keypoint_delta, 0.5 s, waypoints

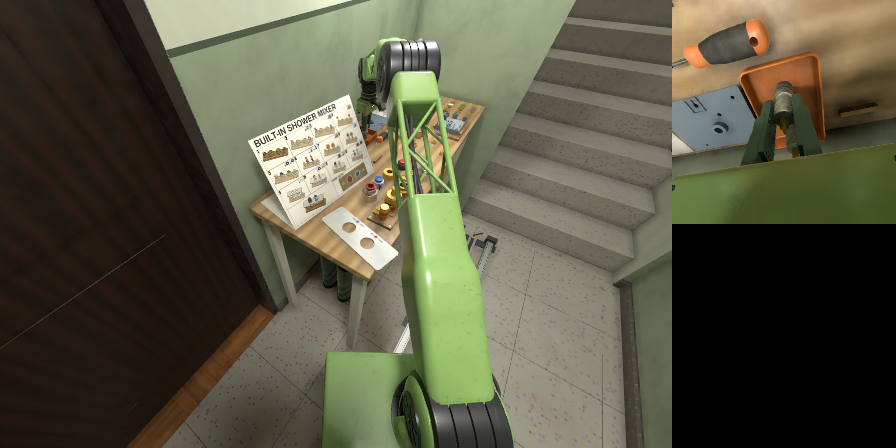R 135 591 1087, 0 100 0, -57 0 -82, 21. Camera 641, 0 75 66, 100 0 0

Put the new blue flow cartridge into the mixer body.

R500495500511500516489500484
